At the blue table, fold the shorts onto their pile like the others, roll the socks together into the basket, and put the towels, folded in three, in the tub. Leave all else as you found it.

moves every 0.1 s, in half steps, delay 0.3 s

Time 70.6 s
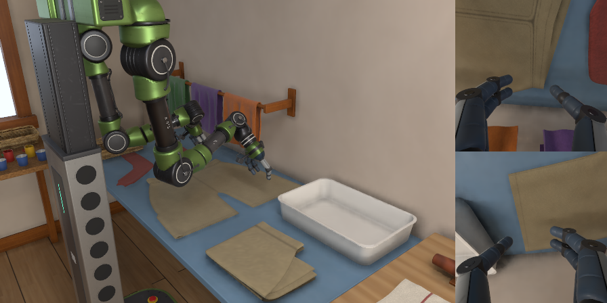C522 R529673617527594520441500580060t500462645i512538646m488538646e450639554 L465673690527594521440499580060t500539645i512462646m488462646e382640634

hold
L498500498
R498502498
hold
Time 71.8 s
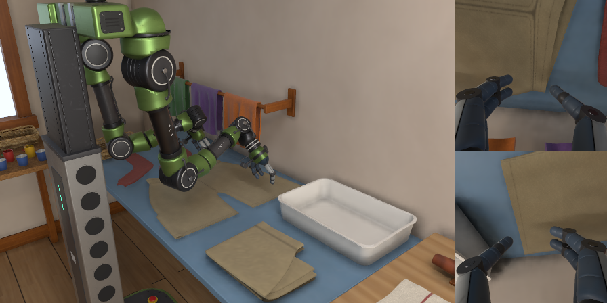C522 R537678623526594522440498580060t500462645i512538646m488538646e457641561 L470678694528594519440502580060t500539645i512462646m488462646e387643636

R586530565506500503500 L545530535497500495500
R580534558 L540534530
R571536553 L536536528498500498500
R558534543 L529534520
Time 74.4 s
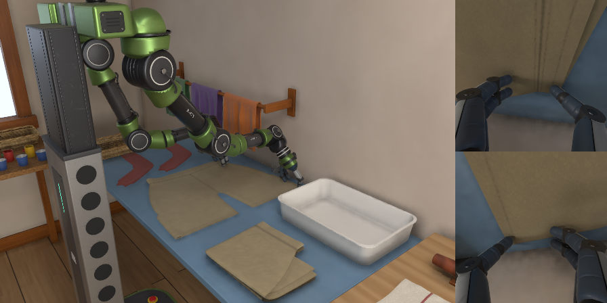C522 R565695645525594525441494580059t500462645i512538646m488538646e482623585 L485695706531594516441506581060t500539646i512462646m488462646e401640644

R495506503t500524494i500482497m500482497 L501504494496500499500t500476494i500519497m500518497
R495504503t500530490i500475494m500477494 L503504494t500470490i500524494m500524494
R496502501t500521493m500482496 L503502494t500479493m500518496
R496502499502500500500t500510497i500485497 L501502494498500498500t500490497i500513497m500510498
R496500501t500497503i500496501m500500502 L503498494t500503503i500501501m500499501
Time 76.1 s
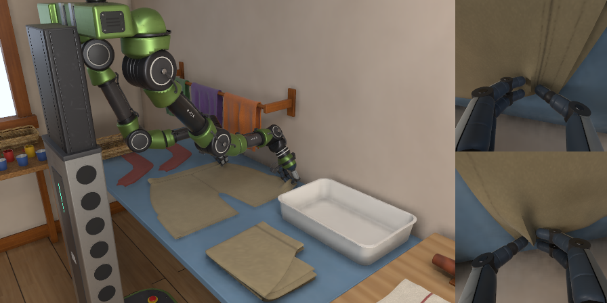C522 R564696648521593529441489580000t500494638i512511642m488510642e482623585 L487696703534593511441512580000t500506638i512490642m488490642e401640644

Rt500511496i500488496m500490497 Lt500497501i500507499m500504500
Rt500510496i500490496m500491497 L501500496t500499501i500505499m500502500
Rt500508498i500492498m500493498 Lt500501502i500502500m500500501
Rt500510497i500490497m500491497 Lt500500502i500503500m500501501
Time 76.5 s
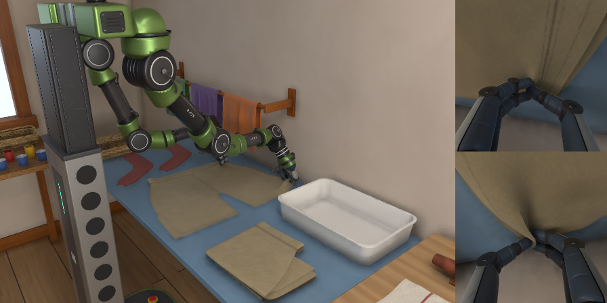C522 R563696649521593529441488580000t500494639i512509643m488509643e482623586 L488695702534593511441512580000t500501638i512494643m488495642e401640644

R496502499t500515492i500485494m500486494 Lt500491496i500510496m500509497
R496502499t500517491i500483493m500484493 Lt500485492i500515493m500514494
Rt500518490i500483492m500483492 Lt500485491i500516493m500514493
L500500500
R498502500i500483492 Lt500486492m500513494
Li500516492
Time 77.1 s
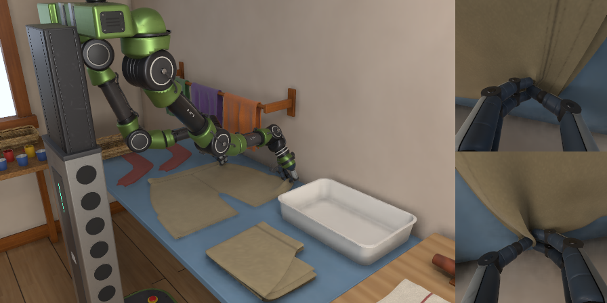C522 R563695649521593529441488580000t500494641i512509644m488508644e482623586 L488695702534593511442512580000t500500639i512495643m488497643e401640644

R498500500 L498500500
Lt500485491i500516492m500513493
hold
Li500517492
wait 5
R496492497 L496494497
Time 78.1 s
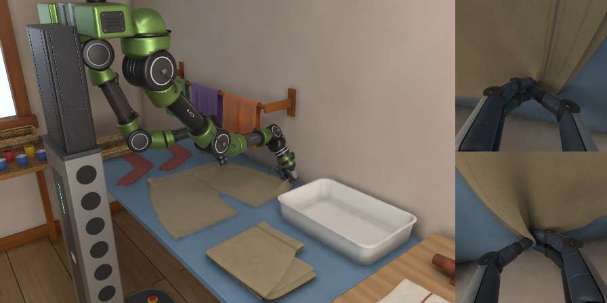C522 R563695649521593529441488580000t500494641i512509644m488508644e482623586 L488695702534593511442512580000t500500639i512496644m488497643e401640644

R493484495 L496486497
R491478495 L495480495t500485491
R491474495 L495478495m500514493
R491474495 L493478495t500509507i500497503m500497504
R493474495 L493480495t500508506i500499503m500498503
L494484497t500506505i500500502m500500502
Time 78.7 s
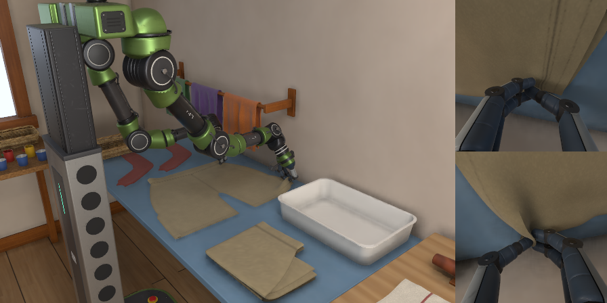C522 R562693648521593529441488580000t500495641i512509644m488508644e481624584 L487692702534593511442512580000t500498639i512498644m488497643e400640644

R498490498 L498492498t500497498i500506497m500506497
Lt500491496i500510495m500510496
R498498498 Lt500498499i500505497m500504498
Lt500502502i500501500m500501500
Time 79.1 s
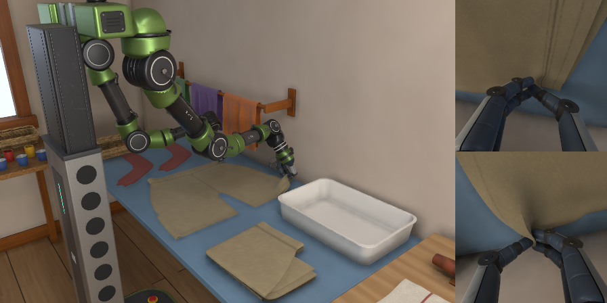C522 R561689648521593529441488580000t500495641i512509644m488508644e480625583 L486690701534593511442512580000t500502643i512497647m488496646e400640643

Lt500504502i500500499m500500499
Lt500509503i500494501m500494501
L498498500500500502500t500526504i500476503m500477503
Lt500541503i500462502m500461502
L500498500499500504500t500533501m500467501
L500500498499500504500t500524498i500475498m500475498
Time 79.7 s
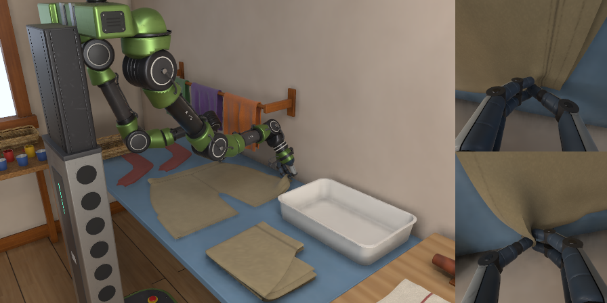C522 R561689648521593529441488580000t500495641i512509644m488508644e480625583 L487690701534593511442512580000t500506644i512495646m488494646e400640643

L500498498499500504500
L500500498499500504500m500494498
L500498500501500504500t500502500
L500498500501500504500
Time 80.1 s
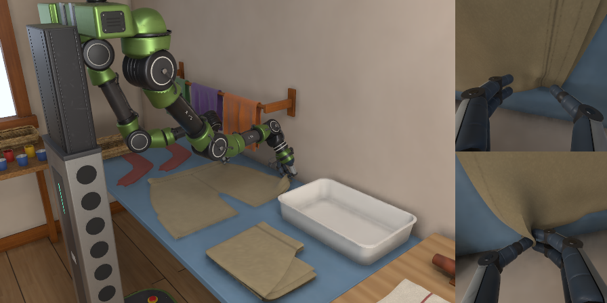C522 R561689648521593529441488580000t500495641i512509644m488508644e480625583 L487690701532594510441511580069t500544646i512458648m488458648e401640644

L498498500499500504500
L498500498499500506500
L498500498
L500500498499502504500
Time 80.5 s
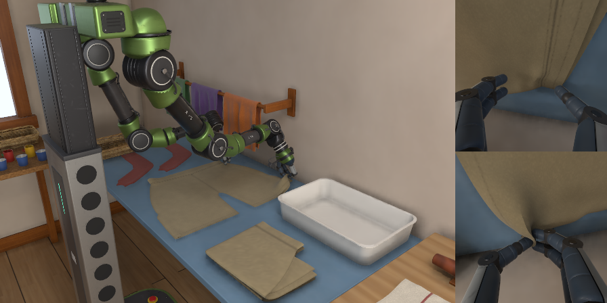C522 R561689648521593529441488580000t500495641i512509644m488508644e480625583 L487690701530595511441510580076t500547645i512454647m488454646e403639644

L500498500499502504500
L500498500499500504500
L500498500499500504500
L500498498499500504500
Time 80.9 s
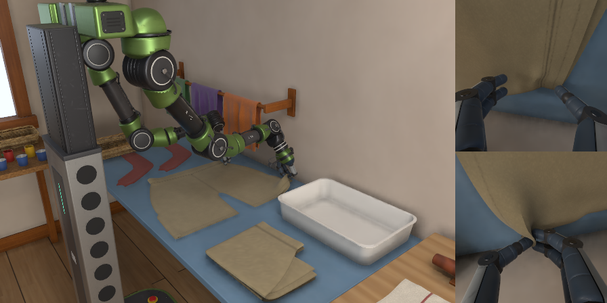C522 R561689648521593529441488580000t500495641i512509644m488508644e480625583 L487690701527596510441508580076t500547646i512454647m488454646e404639645

L500498498501500506500
hold
L498500498499500504500
L498500500499500504500
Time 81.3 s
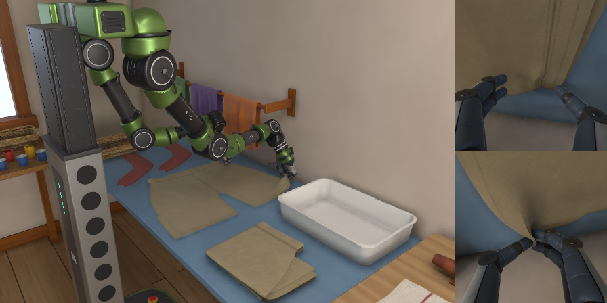C522 R561689648521593529441488580000t500495641i512509644m488508644e480625583 L487690701525596510441507581076t500547646i512454647m488454646e405638645

L500498500499500504500
L500498500499500504500
L500498498499502504500
hold
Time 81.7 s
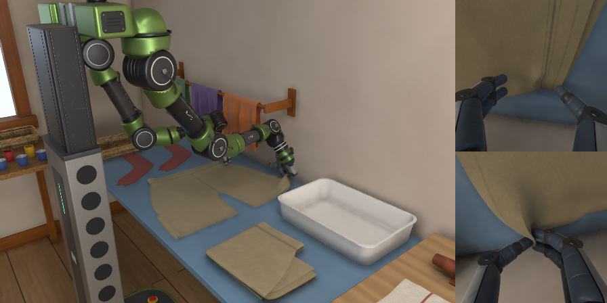C522 R561689648521593529441488580000t500495641i512509644m488508644e480625583 L487690701522597510441505580076t500547646i512454647m488454646e407638646

L498500498499500504500
L498504500
L500512500
L500518500
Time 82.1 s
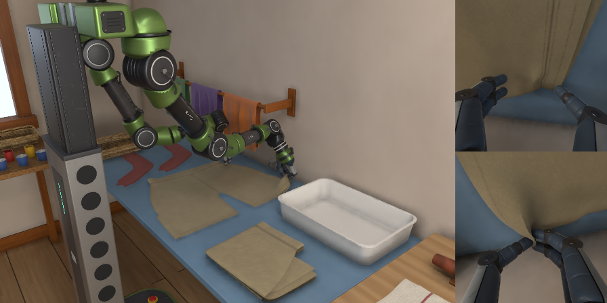C522 R561689648521593529441488580000t500495641i512509644m488508644e480625583 L487690701520598509441504581076t500547646i512454647m488454646e408637646

L500520500
L500520500
L500520500
L500516500
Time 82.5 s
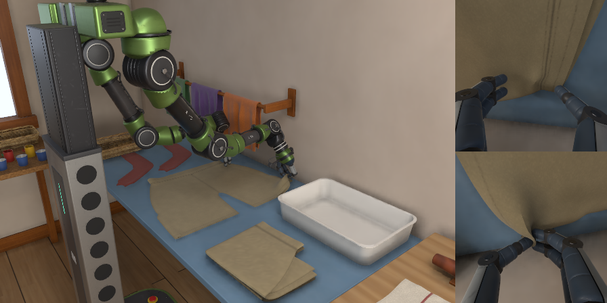C522 R561689648521593529441488580000t500495641i512509644m488508644e480625583 L487693701519598509441504580076t500547646i512454647m488454646e408637646

hold
hold
hold
Lt500499500m500501500
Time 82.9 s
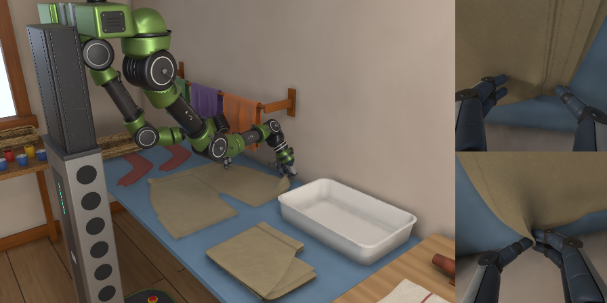C522 R561689648521593529441488580000t500495641i512509644m488508644e480625583 L488695702519598510441503580076t500547645i512454647m488454646e409637647

L500506498t500491500i500506500m500507500
L501506496t500480498i500515499m500515499
L501506496498502498500t500468494i500524497m500524497
L499506496t500468492i500527496m500524496
L499506496t500479494i500521496m500518497
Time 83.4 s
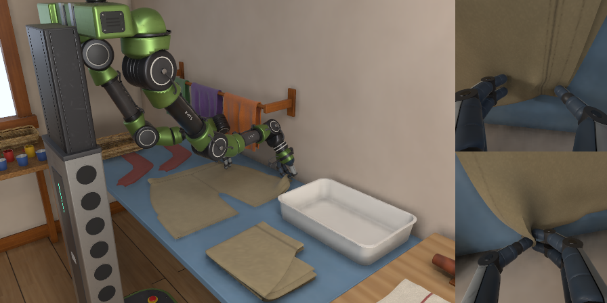C522 R561689648521593529441488580000t500495641i512509644m488508644e480625583 L488695702518598510441503580072t500545645i512455647m488457646e409637647

Lt500497499i500510498m500505499
L498502498t500511505i500499501m500494502
L498500498500500500500t500523507i500489503m500483504
Lt500515505i500493503m500490503
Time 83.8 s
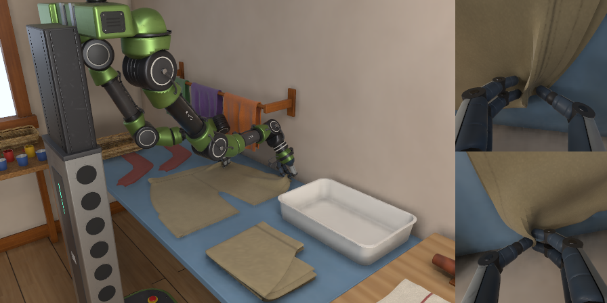C522 R561689648521593529441488580000t500495641i512509645m488508644e480625583 L488696701520598509441505581016t500512638i512476644m488482643e409637646

L499502496t500514504i500490503m500492502
L499504496498500500500i500496501m500499500
Lt500508502i500496501
L498506498t500502501i500502501m500503500
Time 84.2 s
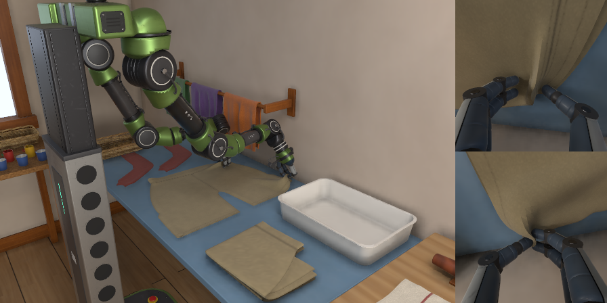C522 R561689648521593529441488580000t500495641i512509645m488508644e480625583 L489695701520598509441505581041t500528644i512470646m488470646e409637646

L498508498t500494499i500505499m500504499
L498508498498500498500t500486496i500511497m500510498
L499508496t500476492i500518495m500517496
L499506496t500473489i500521494m500521494
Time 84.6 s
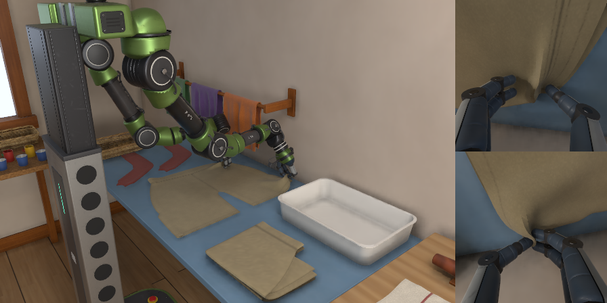C522 R561689648521593529441488580000t500495641i512509645m488508644e480625583 L489695700520598509441505581044t500531646i512469647m488471646e409637646

L499502496498500500500t500480492i500519495m500517495
L498500498498500500500t500491498i500513497m500510498
L500500498t500499503i500505501m500504501
L501500496498500498500t500502504i500501501m500501501
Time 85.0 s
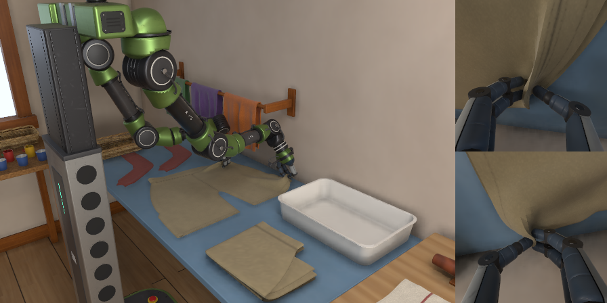C522 R561689648521593529441488580000t500495641i512509645m488508644e480625583 L489696700521598508441506581001t500506637i512487642m488488642e409637646

L501500496496500497500t500503504i500500501m500501501
Lt500503503i500500501m500500501
L500502498t500504503i500499502m500499501
L501502496498500498500t500502501m500500501
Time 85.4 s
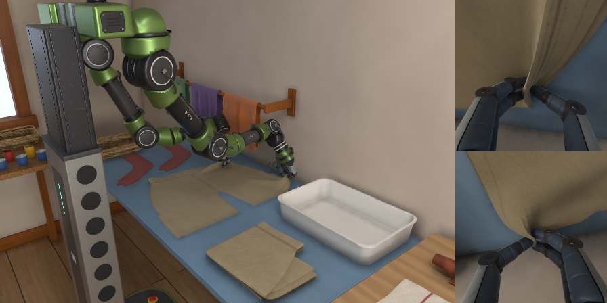C522 R561689648521593529441488580000t500495641i512509645m488508644e480625583 L489696699521597506441508581003t500508641i512488644m488488644e409637646

L501502496496500497500t500498500i500502500m500503499
L501502496496500497500t500498500i500501500
Lt500499501i500500501m500501500
Lt500501501i500499501
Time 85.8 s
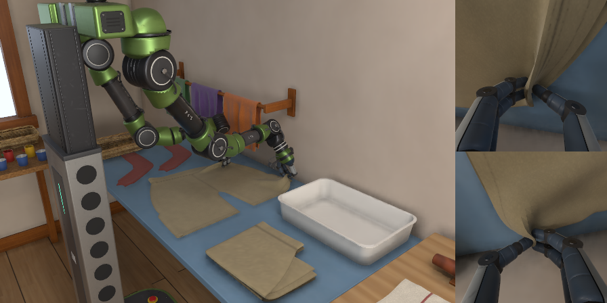C522 R561689648521593529441488580000t500495641i512509645m488508644e480625583 L490696699523597505441510580005t500510643i512489644m488488645e409637646

Lt500502501i500499501m500499501
L498504498t500495498i500504499m500505499
Lt500486493i500511496m500513495
Lt500477487i500518492m500519491
Lm500518491
L498502500i500518492
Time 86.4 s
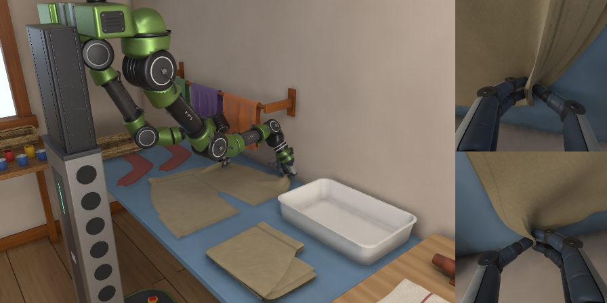C522 R561689648521593529441488580000t500495641i512509645m488508644e480625583 L490696699523597504441511580003t500509643i512489645m488489645e409637647

hold
hold
L498500500
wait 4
R493496495499500494500 L498496498504500501500
R487492492498500488500 L496492497508500499500
R478486487495500479500 L495486495514500500500
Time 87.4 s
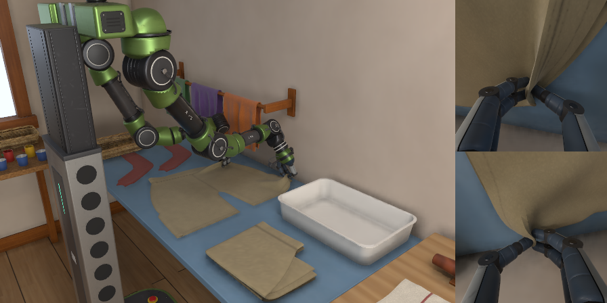C522 R561689648521593529441488580000t500495641i512509645m488508644e480625583 L490696699523597503441511580000t500507642i512491645m488491645e409637647

R470480484494500475500 L493480493518500501500
R466474481492500471500 L491474491520500503500
R465470479494500471500 L491470493520500503500
R467466479496502475500 L489468490520500501500
